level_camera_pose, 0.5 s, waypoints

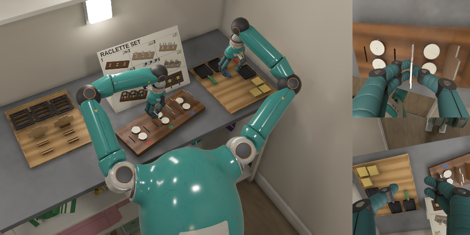R 289 1177 1275, -1 100 0, -91 0 -42, 46, tips 0 -32 145, 12 31 146, -12 31 147. L -40 1333 1147, -7 100 -6, 73 9 68, 0, tips 0 8 144, 12 -6 146, -12 -6 146. Base. Camera 1431, 3 76 65, 100 -4 0
R572794569499600500409500458046t500500500i500500500m500500500 L490833537493600494573509568000t500500500i500500500m500500500 B500500500

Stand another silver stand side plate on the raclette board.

R572794569499600500409500458047 L490835536493600494573509568000t500476485i500519490m500520489
